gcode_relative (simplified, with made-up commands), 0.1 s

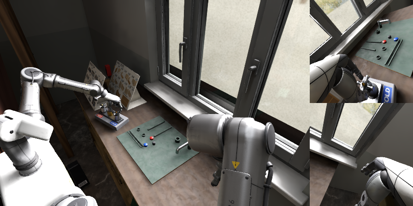R 455 -480 1224, 0 1 -100, 88 -48 0, 104, tips 9 -10 133, 25 112 135, 7 113 135, -11 113 131. L 604 405 901, -2 -2 -100, -80 60 1, 18, tips 15 -27 134, 17 -75 135, 6 -47 79, -11 -44 70. Base. Camera 101 -566 1690, 55 61 -57, 71 -70 -5

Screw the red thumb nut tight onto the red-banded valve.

T2 G91 G1 X2.1 Y2.6 Z9.9 A0.0 B0.0 C0.0 S17.5
